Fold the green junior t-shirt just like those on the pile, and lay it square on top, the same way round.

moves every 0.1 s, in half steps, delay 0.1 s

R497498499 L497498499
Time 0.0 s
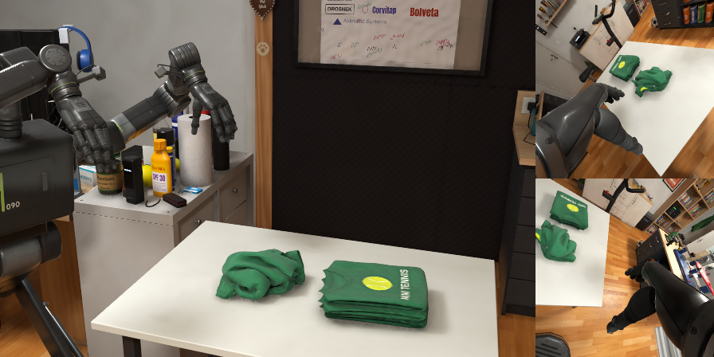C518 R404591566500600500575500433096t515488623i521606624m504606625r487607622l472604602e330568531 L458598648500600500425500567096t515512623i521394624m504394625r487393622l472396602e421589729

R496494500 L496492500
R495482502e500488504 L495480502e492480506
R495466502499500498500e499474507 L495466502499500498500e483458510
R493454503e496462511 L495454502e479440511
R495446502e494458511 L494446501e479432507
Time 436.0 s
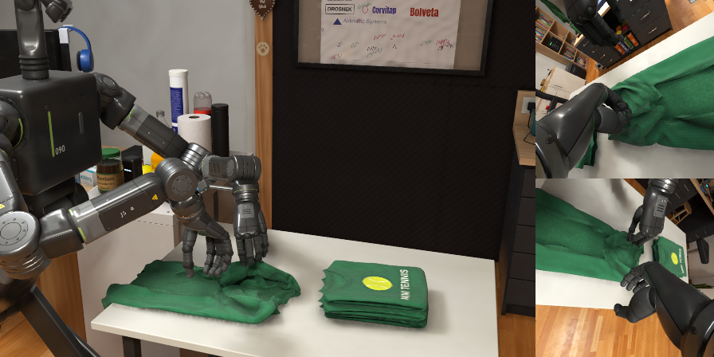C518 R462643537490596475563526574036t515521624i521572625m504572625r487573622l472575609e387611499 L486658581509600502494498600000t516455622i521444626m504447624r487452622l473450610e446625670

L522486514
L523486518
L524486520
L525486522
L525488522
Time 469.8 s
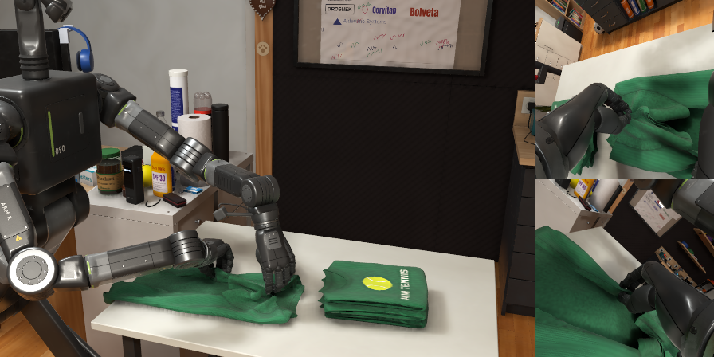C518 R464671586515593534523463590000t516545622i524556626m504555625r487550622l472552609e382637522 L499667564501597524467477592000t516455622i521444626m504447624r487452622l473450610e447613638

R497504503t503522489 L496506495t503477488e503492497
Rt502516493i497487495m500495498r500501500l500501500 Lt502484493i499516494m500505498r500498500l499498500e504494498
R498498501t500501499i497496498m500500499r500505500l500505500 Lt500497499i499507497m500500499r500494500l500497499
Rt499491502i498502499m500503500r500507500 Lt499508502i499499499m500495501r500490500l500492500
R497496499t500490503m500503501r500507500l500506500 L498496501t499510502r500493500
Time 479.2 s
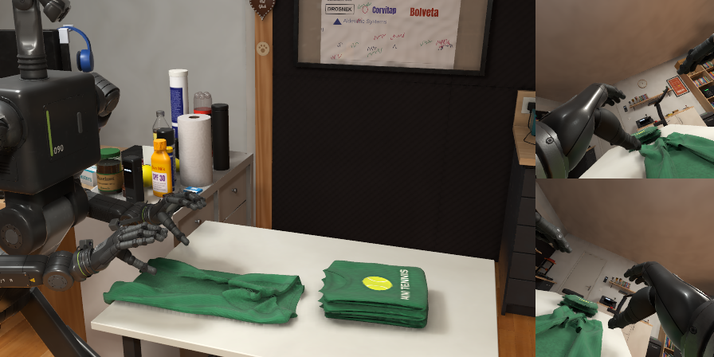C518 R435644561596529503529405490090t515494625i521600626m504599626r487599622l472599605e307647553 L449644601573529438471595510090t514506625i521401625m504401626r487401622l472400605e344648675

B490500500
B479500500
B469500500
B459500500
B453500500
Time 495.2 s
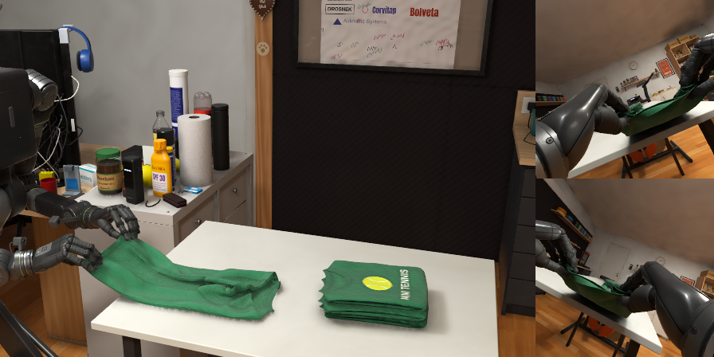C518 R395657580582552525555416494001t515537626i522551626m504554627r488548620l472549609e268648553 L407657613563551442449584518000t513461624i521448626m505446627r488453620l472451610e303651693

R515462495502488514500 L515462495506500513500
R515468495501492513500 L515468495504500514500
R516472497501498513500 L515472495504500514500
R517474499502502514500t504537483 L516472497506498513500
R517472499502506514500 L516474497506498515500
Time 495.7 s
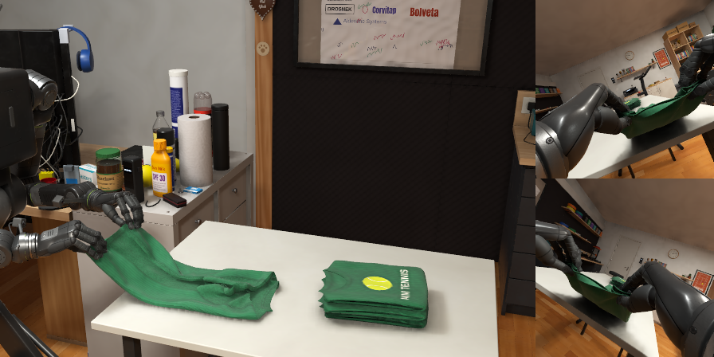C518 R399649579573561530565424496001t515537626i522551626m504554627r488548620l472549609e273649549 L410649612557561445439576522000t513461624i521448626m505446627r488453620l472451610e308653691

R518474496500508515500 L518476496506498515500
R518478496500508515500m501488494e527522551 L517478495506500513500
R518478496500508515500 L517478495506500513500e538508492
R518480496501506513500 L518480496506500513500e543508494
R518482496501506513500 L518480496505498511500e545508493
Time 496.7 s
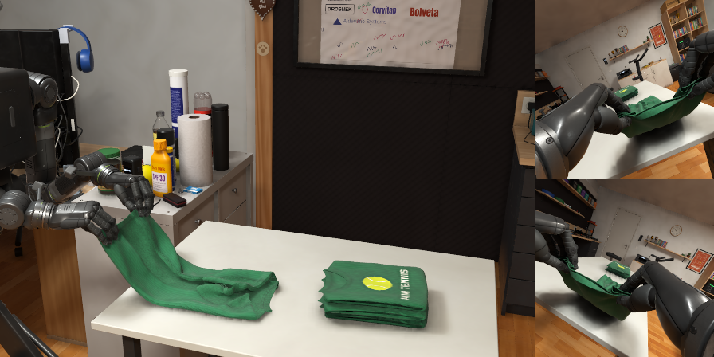C518 R406640577560576523580441487001t515537626i522551626m504554627r488548620l472549609e289655564 L417640610543576452424559527000t513461624i521448626m505446627r488453620l472451610e327657686

R516486497502506510500e539500489 L517486495504498509500e549500496
R516486497500504511500e539498489 L515486495504498509500e549498496
R516486497500504511500e540496487 L515486495504500509500e547496497
R516488497500504509500e537496486 L514488496504500509500e544496496
R510492498501504506500e524498490 L510492498
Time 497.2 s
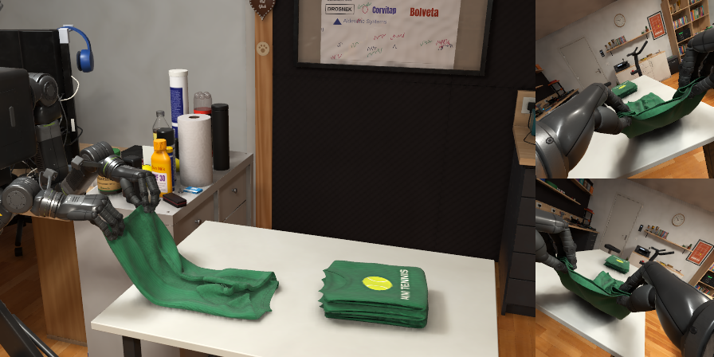C518 R410637576554581521584449483001t515537626i522551626m504554627r488548620l472549609e299655561 L421637609537581455419552528000t513461624i521448626m505446627r488453620l472451610e339656684

hold
R500498500
hold
hold
hold
hold
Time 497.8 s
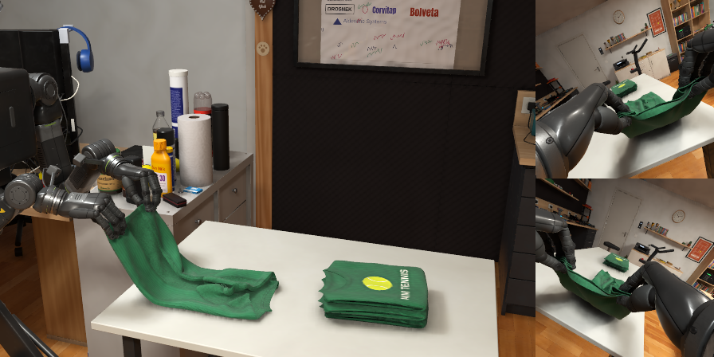C518 R411636576553582521585450482001t515537626i522551626m504554627r488548620l472549609e302655560 L422636609535582455419551528000t513461624i521448626m505446627r488453620l472451610e343656684

L501498502
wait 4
L500500500
B503500500
B513500500
B526500500
B539501500
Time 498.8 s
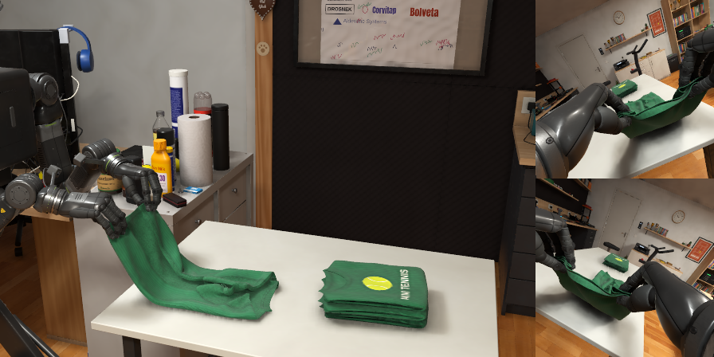C518 R413635575553582521584450482001t515537626i522551626m504554627r488548620l472549609e308655558 L424635608536582455419551528000t513461624i521448626m505446627r488453620l472451610e348656682

B550501500
B557501500
B559501500
B559501500
B554500500
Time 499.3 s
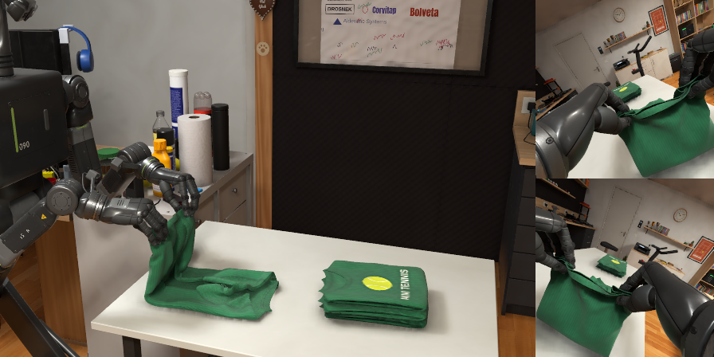C518 R439636567553582521585450482001t515537626i522551626m504554627r488548620l472549609e330655551 L450636600535582455418550528000t513461624i521448626m505446627r488453620l472451610e371656675

B546500500
B536501500
B525501500
B511500500
hold
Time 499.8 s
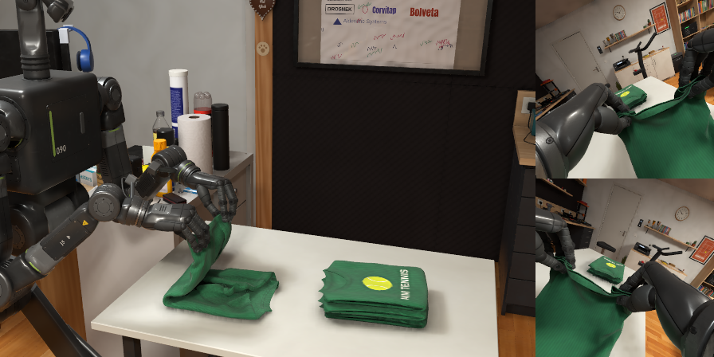C518 R462637560553582521585450482001t515537626i522551626m504554627r488548620l472549609e353655544 L473636593535582455418550529000t513461624i521448626m505446627r488453620l472451610e393656668

hold
hold
hold
hold
hold
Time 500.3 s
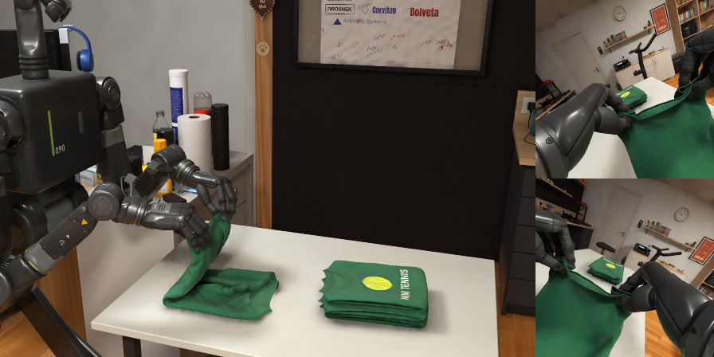C518 R461636560553582521585450482001t515537626i522551626m504554627r488548620l472549609e352655544 L471636593536582455419551528000t513461624i521448626m505446627r488453620l472451610e393656668

hold
hold
hold
hold
hold
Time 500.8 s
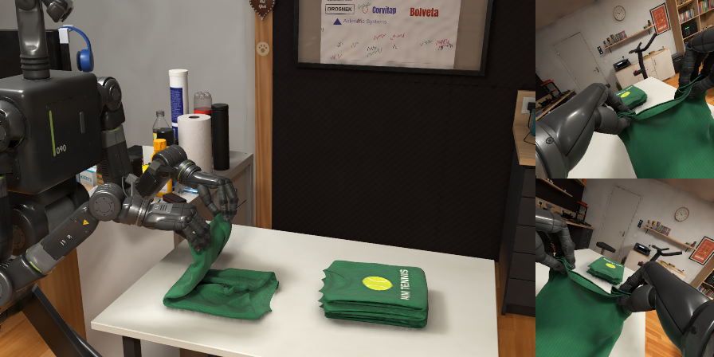C518 R461636560553582521585450482001t515537626i522551626m504554627r488548620l472549609e352655544 L472636593535582455419551528000t513461624i521448626m505446627r488453620l472451610e393656668

R512502497500500504500e516496491 L512502497502500504500e520498500
R522506495502502510500e530492483 L519506494504500509500e537494499
R527508492503504512500e536490478 L525508493505500511500e548490499
R527508492501504513500e537490479 L527510492506500513500e548490501
R527510492501502513500e539490485 L527510492506498513500e554486504
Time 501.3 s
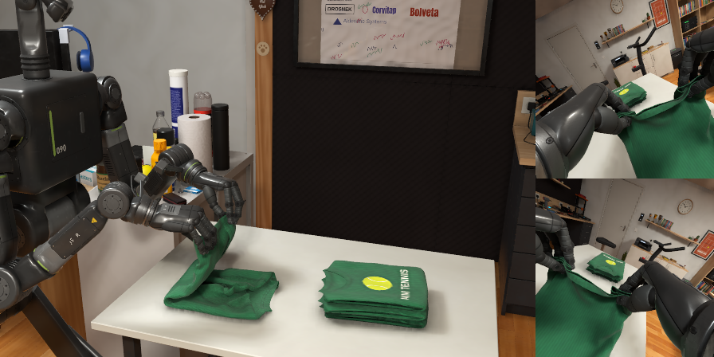C518 R465638559548585521587456480001t515537626i522551626m504554627r488548620l472549609e357654541 L475638592531585458416545530000t513461624i521448626m505446627r488453620l472451610e399655668

R527510492502502514500e540486478 L526510491506498515500e560482508
R528512494503504516500e542480471 L528512490506500515500e561478510
R529514492501504517500e543482479 L529514492506500515500e559476511
R531516491501504517500e542486492 L529518492507500516500e561474510
R530518493504504518500e543486499 L529520492508500518500e557472505
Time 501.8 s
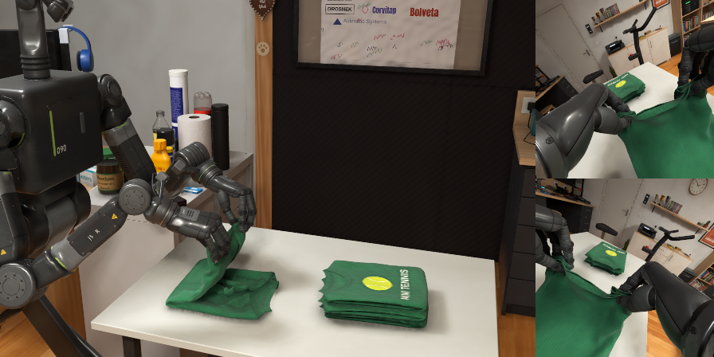C518 R472642557536591521592469477001t515537626i522551626m504554627r488548620l472549609e368650535 L482642590519591463410532531000t513461625i521448626m505446627r488453620l472451610e414650670

R530520493504506518500e543480488 L529520492508498518500e548476494
R527522492503506521500e540476478 L527520492508498518500
R525524491502504519500e537478484 L525524491508500518500
R523524492502504519500 L523524492508500518500
R522528495502504519500 L519526494509500516500e530480489
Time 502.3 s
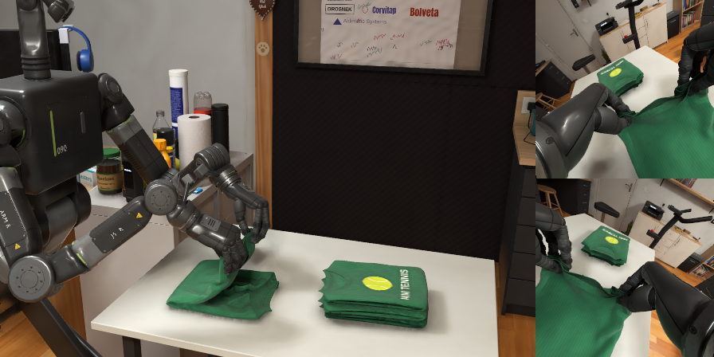C518 R480649555519596522595488472001t515537626i522551626m504554627r488548620l472549609e380644533 L490649587502596471406512532000t513461625i521448626m505446627r488453620l472451610e426643667

R520528496503502516500e529482492 L517526495508500514500e535476500
R516528497503502516500e524478481 L518526496508500514500e529478496
R515526494502504514500e522480486 L515526495508500514500e520484487
R514526496502502514500 L511524495507500512500e517486488
R512526497501502513500 L509524496505500511500e519484494
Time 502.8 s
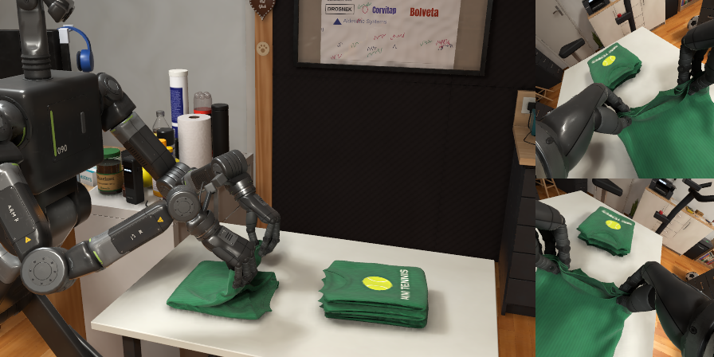C518 R484657553505597524595503469001t515537626i522551626m504554627r488548620l472549609e387639531 L494657586489597478406497533000t513461625i521448626m505446627r488453620l472451610e433638665

R508524499501502513500 L510522498505500511500e520484496
R506524499502502510500e515488495 L508522499507500510500e518484496
R506522499502502510500e515486489 L505520498506500508500e514488492
R505520496501502508500e513486490 L504518498503500507500e507492490
R501512497 L501510497502500505500
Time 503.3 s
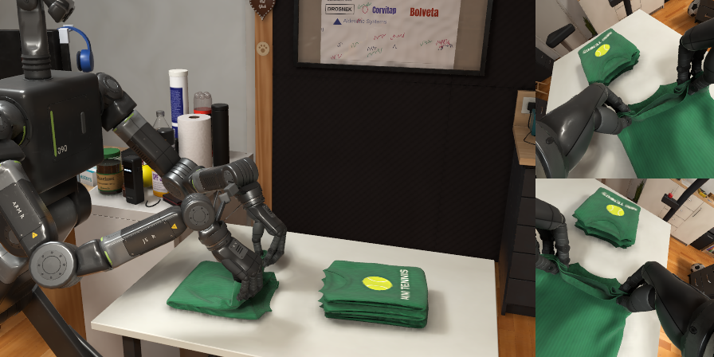C518 R486663553496597526594512468001t515537626i522551626m504554627r488548620l472549609e391637530 L496662586481597483406488533000t513461625i521448626m505446627r488453620l472451610e437635664

R498504501499500503500 L500502500
hold
R498496501500500500500
hold
hold
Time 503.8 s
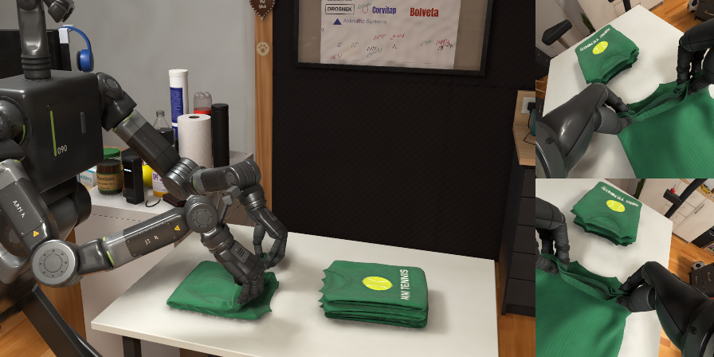C518 R486665553494597526594514468001t515537626i522551626m504554627r488548620l472549609e392636530 L496664586480596483406486532000t513461625i521448626m505446627r488453620l472451610e437635663

hold
R496496502
L496496502
hold
L498498501
hold
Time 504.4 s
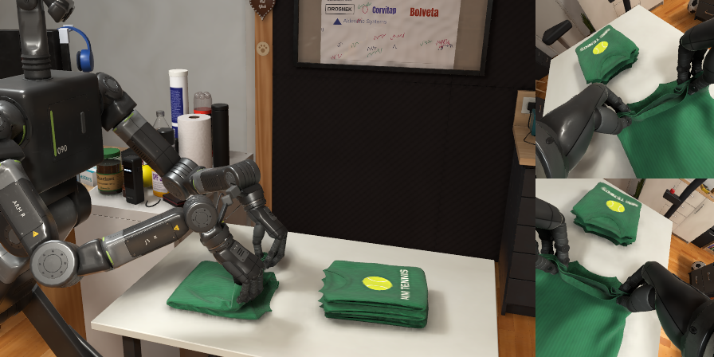C518 R486664553495596526594514468001t515537626i522551626m504554627r488548620l472549609e391636530 L496663586480597483406486532000t513461625i521448626m505446627r488453620l472451610e437635663

hold
hold
R498502501 L498500501
R498506501 L498504501
R498512501 L496510502
R498514501 L496512502
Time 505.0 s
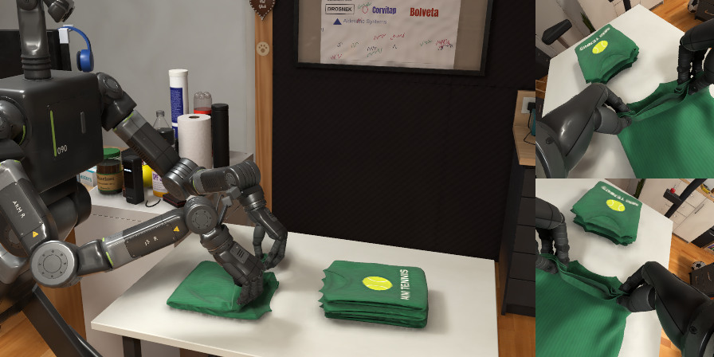C518 R486665553495596526594514468001t515537626i522551626m504554627r488548620l472549609e391636530 L496664586480596483406486532000t513461625i521448626m505446627r488453620l472451610e437635663

R498514501 L498512501498500501500
R498512501502500499500 L498510501
R498512501 L498508501
R497510499 L498506501
R502504499498500496500t503529488i497486494m500491495r500502501l500502500 L500504500498500496500t505475489i499514494m499509495r500498500l500498500
